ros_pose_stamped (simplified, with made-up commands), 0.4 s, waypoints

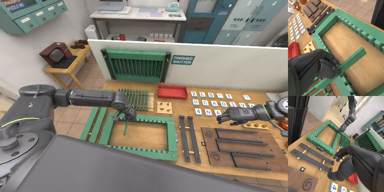R 369 -338 232, 0 0 -100, 4 100 0, 40, tips 13 13 104, 20 66 105, 5 66 105, -8 34 56, -18 33 50. L 328 166 100, -7 39 -92, -13 91 40, 3, tips 13 -32 104, 20 -47 105, 6 -47 105, -8 -35 47, -18 -35 42. Base. Camera 123 15 689, 56 13 -82, 22 -98 0
right_pose: {position: {x: 0.3690, y: -0.3375, z: 0.2324}, orientation: {x: -0.020, y: -1.000, z: -0.001, w: 0.000}}
right_gripper: {position: 0.0404}
right_thumb: {thumb_x: 0.0127, thumb_y: 0.0128, thumb_z: 0.1041}
right_index: {index_x: 0.0196, index_y: 0.0660, index_z: 0.1050}
right_middle: {middle_x: 0.0053, middle_y: 0.0656, middle_z: 0.1053}
right_ring: {ring_x: -0.0083, ring_y: 0.0337, ring_z: 0.0557}
right_little: {little_x: -0.0175, little_y: 0.0326, little_z: 0.0499}
left_pose: {position: {x: 0.3276, y: 0.1664, z: 0.0996}, orientation: {x: 0.073, y: -0.976, z: -0.202, w: 0.020}}
left_gripper: {position: 0.0026}
left_thumb: {thumb_x: 0.0125, thumb_y: -0.0321, thumb_z: 0.1041}
left_index: {index_x: 0.0203, index_y: -0.0472, index_z: 0.1053}
left_middle: {middle_x: 0.0058, middle_y: -0.0472, middle_z: 0.1054}
left_ring: {ring_x: -0.0081, ring_y: -0.0352, ring_z: 0.0468}
left_little: {little_x: -0.0185, little_y: -0.0353, little_z: 0.0424}
base: {forward: 0.0000, left: 0.0000, turn_left: 0.000}

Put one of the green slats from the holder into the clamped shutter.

right_pose: {position: {x: 0.3679, y: -0.3373, z: 0.2333}, orientation: {x: -0.023, y: -1.000, z: -0.002, w: -0.002}}
right_gripper: {position: 0.0405}
right_thumb: {thumb_x: 0.0128, thumb_y: 0.0126, thumb_z: 0.1041}
right_middle: {middle_x: 0.0053, middle_y: 0.0658, middle_z: 0.1058}
right_ring: {ring_x: -0.0083, ring_y: 0.0338, ring_z: 0.0560}
right_little: {little_x: -0.0173, little_y: 0.0326, little_z: 0.0498}
left_pose: {position: {x: 0.2505, y: 0.2084, z: 0.0836}, orientation: {x: 0.070, y: -0.958, z: -0.277, w: 0.030}}
left_gripper: {position: 0.0006}
left_thumb: {thumb_x: 0.0135, thumb_y: -0.0437, thumb_z: 0.0997}
left_index: {index_x: 0.0193, index_y: -0.0416, index_z: 0.1033}
left_middle: {middle_x: 0.0051, middle_y: -0.0406, middle_z: 0.1024}
left_ring: {ring_x: -0.0082, ring_y: -0.0345, ring_z: 0.0476}
left_little: {little_x: -0.0179, little_y: -0.0344, little_z: 0.0431}
base: {forward: -0.0001, left: 0.0006, turn_left: 0.000}
